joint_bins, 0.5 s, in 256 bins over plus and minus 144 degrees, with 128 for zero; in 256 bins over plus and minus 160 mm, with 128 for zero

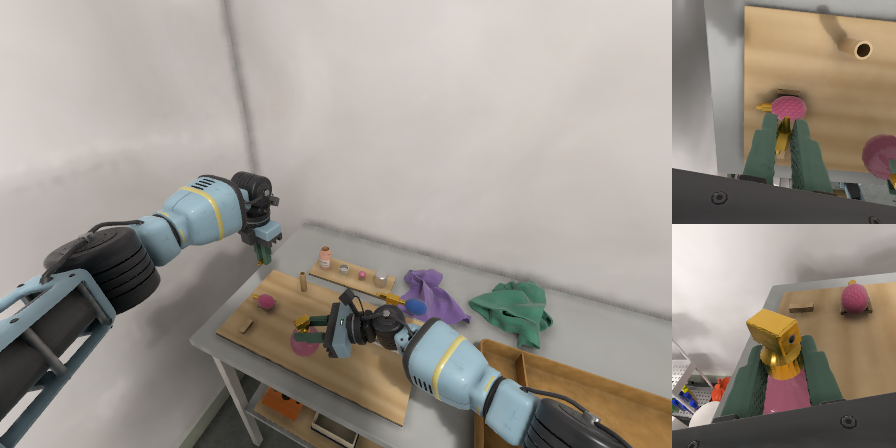R joints 59 5 -72 57 -54 38 -89, 482 156 84, 1 95 -30, 100 -1 1, 29. L joints 89 24 -79 42 -102 87 -5, 627 295 161, 0 1 -100, -39 -92 -1, 13. Torso joints 506. Base. Camera 116 14 649, 81 13 -57, 16 -99 0

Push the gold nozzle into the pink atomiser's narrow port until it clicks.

128 128 128 127 128 128 128 46 128 128 128 128 128 128 128 0 128 128 128 128
